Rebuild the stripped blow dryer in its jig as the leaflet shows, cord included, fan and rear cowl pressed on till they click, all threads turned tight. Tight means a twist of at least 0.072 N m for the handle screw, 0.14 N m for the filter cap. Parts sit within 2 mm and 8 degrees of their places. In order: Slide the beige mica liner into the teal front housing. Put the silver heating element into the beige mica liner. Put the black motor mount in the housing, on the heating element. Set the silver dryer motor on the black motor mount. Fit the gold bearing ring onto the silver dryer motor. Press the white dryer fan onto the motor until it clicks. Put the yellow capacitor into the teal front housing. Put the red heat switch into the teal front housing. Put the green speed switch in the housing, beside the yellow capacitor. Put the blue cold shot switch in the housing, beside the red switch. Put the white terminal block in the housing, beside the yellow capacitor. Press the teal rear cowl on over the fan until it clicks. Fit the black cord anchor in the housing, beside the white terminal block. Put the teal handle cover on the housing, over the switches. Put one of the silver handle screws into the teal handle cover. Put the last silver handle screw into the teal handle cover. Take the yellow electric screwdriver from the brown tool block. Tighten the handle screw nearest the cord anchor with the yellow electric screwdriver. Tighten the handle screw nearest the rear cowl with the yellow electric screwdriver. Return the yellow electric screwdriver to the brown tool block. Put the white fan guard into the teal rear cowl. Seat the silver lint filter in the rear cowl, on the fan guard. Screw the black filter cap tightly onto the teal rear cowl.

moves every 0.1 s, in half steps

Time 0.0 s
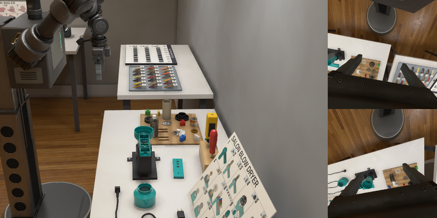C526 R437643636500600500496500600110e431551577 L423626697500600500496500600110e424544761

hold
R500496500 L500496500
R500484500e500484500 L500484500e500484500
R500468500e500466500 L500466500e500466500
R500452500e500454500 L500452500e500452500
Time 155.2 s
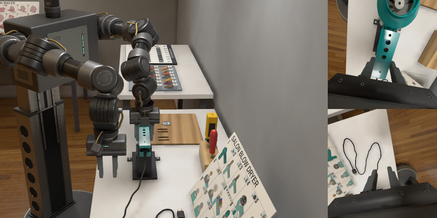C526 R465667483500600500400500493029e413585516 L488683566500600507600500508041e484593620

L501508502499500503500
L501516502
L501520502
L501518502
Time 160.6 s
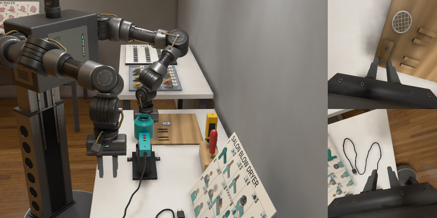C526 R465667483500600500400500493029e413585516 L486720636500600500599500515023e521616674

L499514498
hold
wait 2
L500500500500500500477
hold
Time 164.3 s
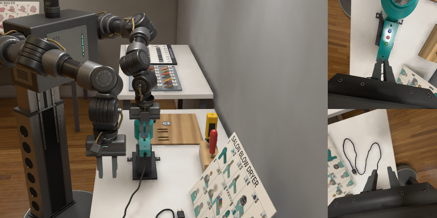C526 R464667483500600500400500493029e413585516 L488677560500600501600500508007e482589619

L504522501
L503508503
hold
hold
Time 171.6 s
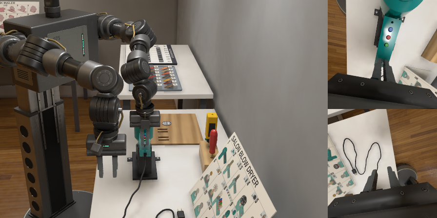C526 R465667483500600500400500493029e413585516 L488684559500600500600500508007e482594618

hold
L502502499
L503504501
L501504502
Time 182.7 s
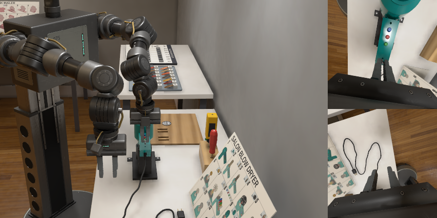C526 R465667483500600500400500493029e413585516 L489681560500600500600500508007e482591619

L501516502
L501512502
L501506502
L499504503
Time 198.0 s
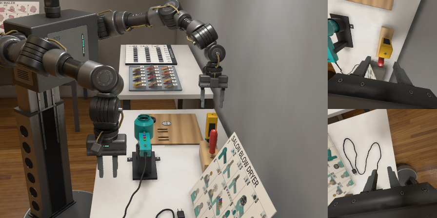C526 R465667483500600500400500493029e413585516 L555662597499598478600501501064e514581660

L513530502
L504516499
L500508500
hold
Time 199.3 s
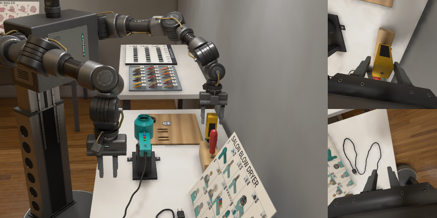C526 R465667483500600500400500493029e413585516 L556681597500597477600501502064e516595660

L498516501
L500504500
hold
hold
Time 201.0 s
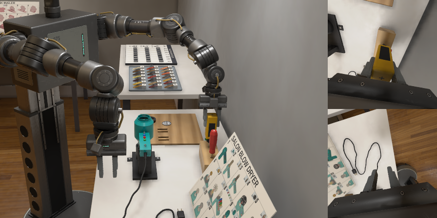C526 R465667483500600500400500493029e413585516 L556683597500597477600500502042e516596660

L500482500
L500460500
L500434500
L498422501
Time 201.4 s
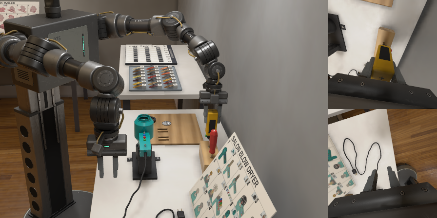C526 R465667483500600500400500493029e413585516 L556677597500597477600500502042e516592660

L499428503
L496444499
L481454490e492462501
L462454478
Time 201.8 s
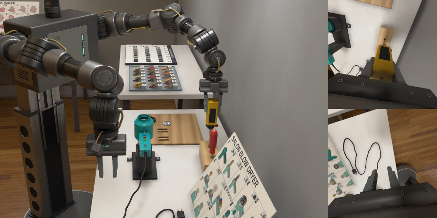C526 R465667483500600500400500493029e413585516 L555665597500597477600500502042e515584661

L433454463
L412454451
L398454444
L398456444
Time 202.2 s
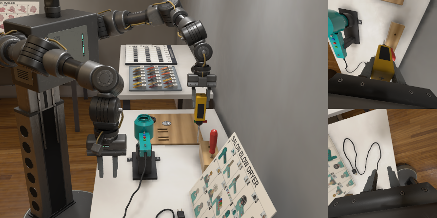C526 R465667483500600500400500493029e413585516 L540657588501597477600500502042e512577660

L400456443e473464472
L401456445
L400456443
L399458445
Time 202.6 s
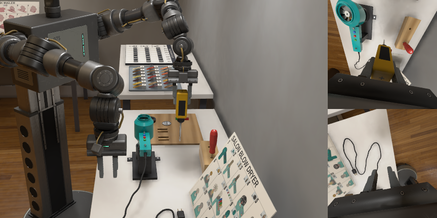C526 R465667483500600500400500493029e413585516 L520649577501597477600500502042e506571653

L398456444
L401456445
L400458443e444470446
L404460446500502500500
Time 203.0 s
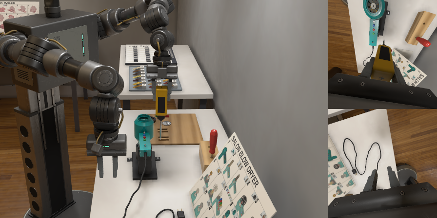C526 R465667483500600500400500493029e413585516 L501641566501597477600500502042e498566643

L420474455
L441490468
L471502485
L490506497
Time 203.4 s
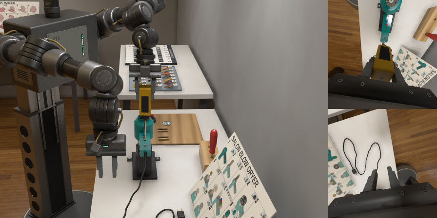C526 R464667483500600500400500493029e413585516 L488638558501597477600500501042e490564636

L501504502
hold
hold
L498498501
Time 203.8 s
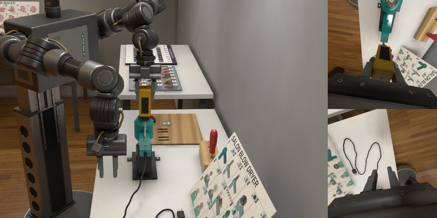C526 R465667483500600500400500493029e413585516 L488639559500597477600500501042e491565636

hold
hold
hold
hold
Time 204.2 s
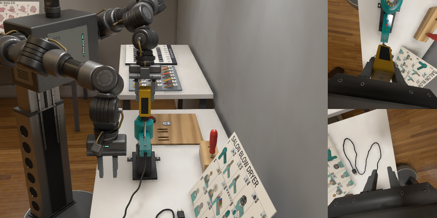C526 R465667483500600500400500493029e413585516 L488639559500597477600500501042e491565636

hold
L499496503
hold
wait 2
L500508500
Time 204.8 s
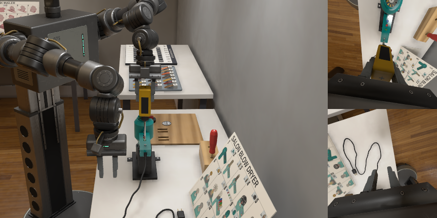C526 R465667483500600500400500493029e413585516 L488639559500597477600500501042e491565636

L502518499
L503522501
L501516502
L499512503
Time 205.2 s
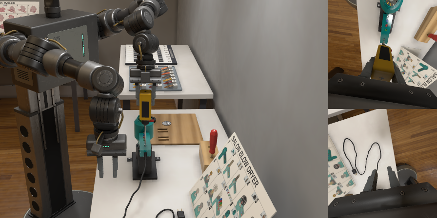C526 R465667483500600500400500493029e413585516 L489643559500597477600500501042e492567636

L499508503
hold
L500504500
hold
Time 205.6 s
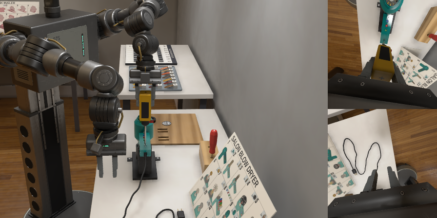C526 R465667483500600500400500493029e413585516 L489644559501597477600500501042e492568636

L500506500
hold
hold
L500508500
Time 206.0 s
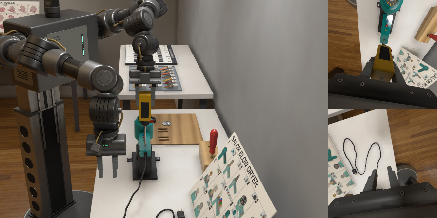C526 R464667483500600500400500493029e413585516 L489644559501597477600500501042e492568636

hold
hold
hold
hold
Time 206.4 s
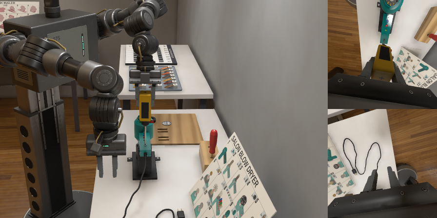C526 R464667483500600500400500493029e413585516 L489644559501597477600500501042e492568636

hold
hold
hold
hold
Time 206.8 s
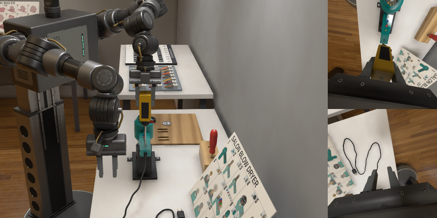C526 R464667483500600500400500493029e413585516 L489644559501597477600500501042e492568636

L500508500
hold
hold
L500508500
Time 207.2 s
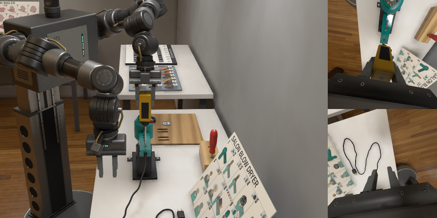C526 R464667483500600500400500493029e413585516 L489644559501597477600499501042e492568636

hold
hold
hold
L500508500
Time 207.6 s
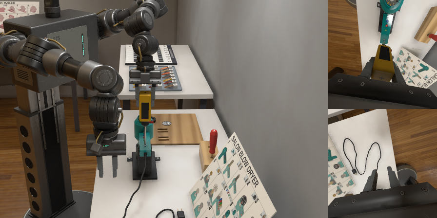C526 R464667483500600500400500493029e413585516 L489644559501597477600500501042e492568636

hold
hold
L500508500
hold
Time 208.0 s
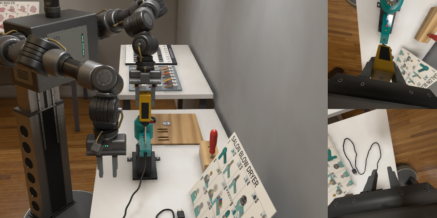C526 R464667483500600500400500493029e413585516 L489644559501597477600499501042e492568636

hold
L500508500
hold
L500510500
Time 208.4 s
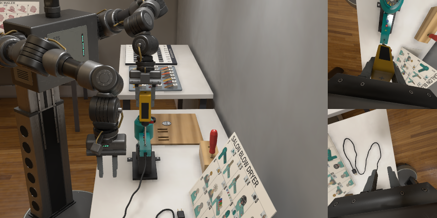C526 R464667483500600500400500493029e413585516 L489644559501597477600500501042e492568636

hold
hold
hold
hold
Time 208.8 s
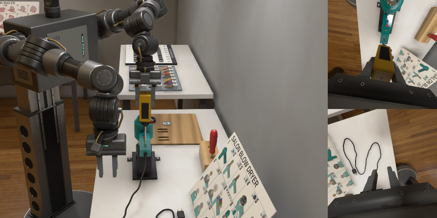C526 R464667483500600500400500493029e413585516 L489644559501597477600499501042e492569636

hold
hold
hold
hold
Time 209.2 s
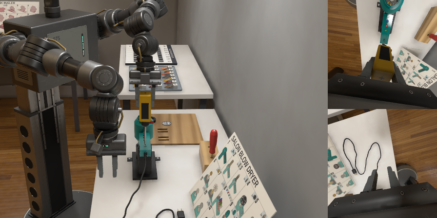C526 R464667483500600500400500493029e413585516 L489644559501597477600500501042e493569636

hold
hold
hold
L500508500
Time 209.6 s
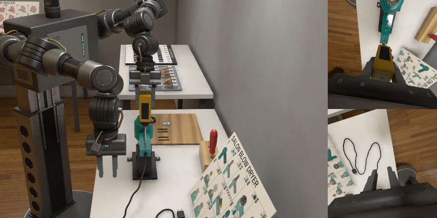C526 R464667483500600500400500493029e413585516 L489645559501597477600500501042e493569636

hold
hold
hold
L500508500
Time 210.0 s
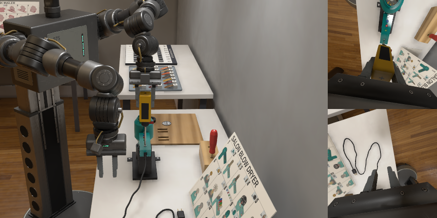C526 R464667483500600500400500493029e413585516 L489645559501597477600500501042e493569636

hold
hold
hold
hold
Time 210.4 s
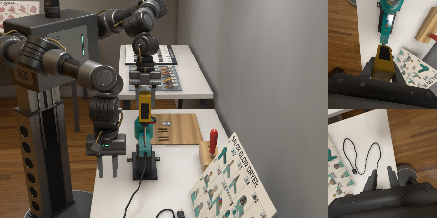C526 R464667483500600500400500493029e413585516 L489645559501597477600500502042e493569636

hold
hold
hold
hold
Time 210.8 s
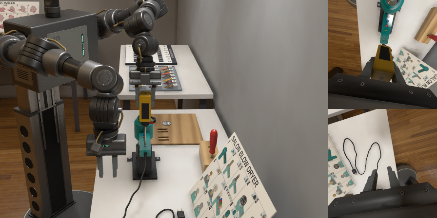C526 R464667483500600500400500493029e413585516 L489645559501597477600500502042e493569636

hold
hold
hold
hold
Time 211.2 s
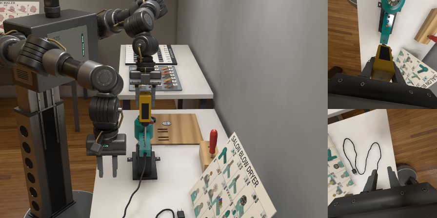C526 R464667483500600500400500493029e413585516 L489645559501597477600500504042e493569636

hold
L500504500500502500500
L500500500500498500500
L500498500500492500500
L500496500500488500500
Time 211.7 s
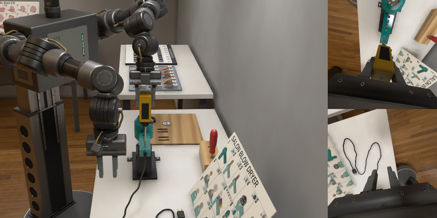C526 R465667483500600500400500493029e413585516 L489645559501597477600500505042e492569636

L500494500
L500492500
L501488502
L499484503
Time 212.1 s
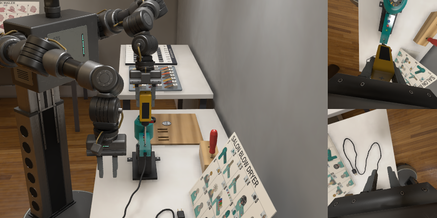C526 R465667483500600500400500493029e413585516 L489644559502597477600500509042e492569636

L499474503
L498468505
L496470531
L494480566e537476559
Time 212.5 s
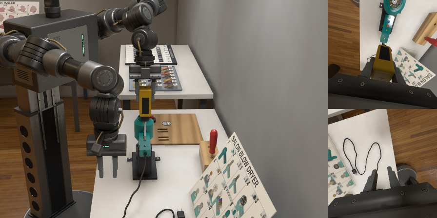C526 R465667483500600500400500493029e413585516 L488639560502597477600500509042e492565638

L493484598e552474585
L492484612e553478591
L493492596e543488576
L493504569
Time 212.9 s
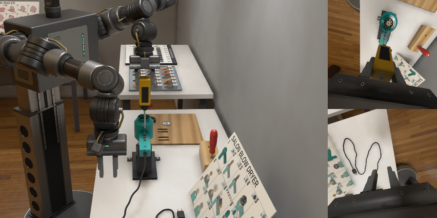C526 R465666483500600500400500493029e413585516 L487637580502597477600500509042e502562654

L493510532
L495510510
L500506500500500500500
hold
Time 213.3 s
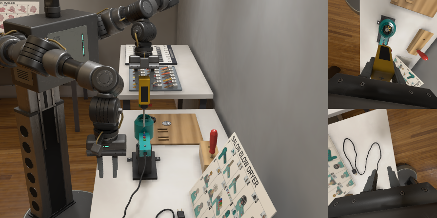C526 R465667483500600500400500493029e413585516 L487639583502597477600500509042e504563657

hold
L499498503
hold
hold
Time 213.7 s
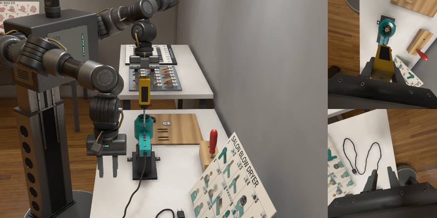C526 R465667483500600500400500493029e413585516 L487639584502597477600500509042e505563657

hold
hold
L499510503
L496520501
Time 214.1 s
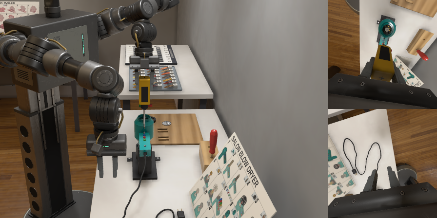C526 R465667483500600500400500493029e413585516 L487639584502597477600500509042e505563657

L498522501
L500514500
L500510500
L499508503
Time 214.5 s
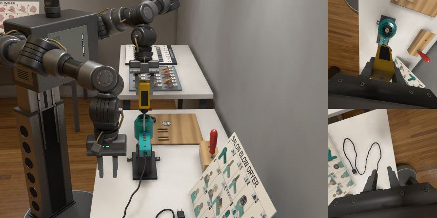C526 R465667483500600500400500493029e413585516 L487643584502597477600500509042e506566656

L498506501
L498506501
hold
L500508500
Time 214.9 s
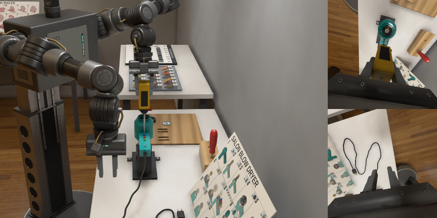C526 R465667483500600500400500493029e413585516 L487643584503597477600499509042e506566656

hold
hold
L500510500
hold
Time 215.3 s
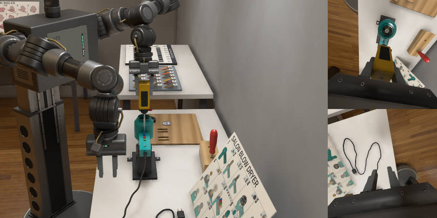C526 R464667483500600500400500493029e413585516 L487644584503597477600499509042e506566656

hold
hold
hold
hold
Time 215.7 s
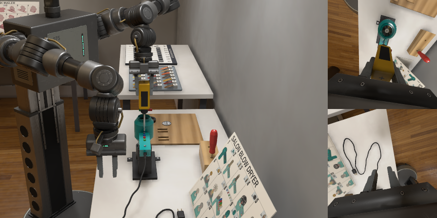C526 R464667483500600500400500493029e413585516 L487644584503597477600499509042e506566656

hold
hold
hold
hold
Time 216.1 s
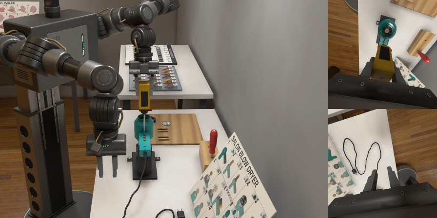C526 R464667483500600500400500493029e413585516 L487644584503597477600499509042e506566656

hold
hold
hold
hold
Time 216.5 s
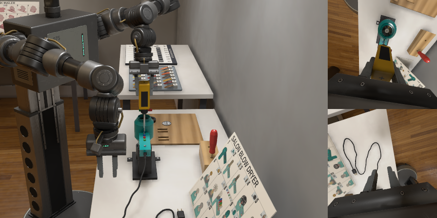C526 R464667483500600500400500493029e413585516 L487644584503597477600499509042e506566656

L500508500
hold
hold
hold
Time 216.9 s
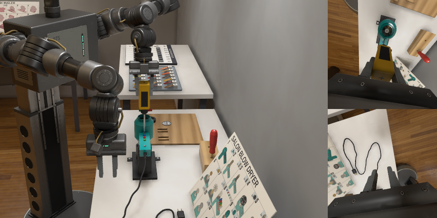C526 R464667483500600500400500493029e413585516 L487644584503597477600499509042e506566656

L499508498
hold
hold
L500508500
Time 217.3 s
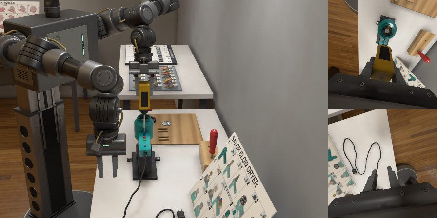C526 R464667483500600500400500493029e413585516 L487644584503597477600499509042e506566656

hold
L500510500
hold
hold
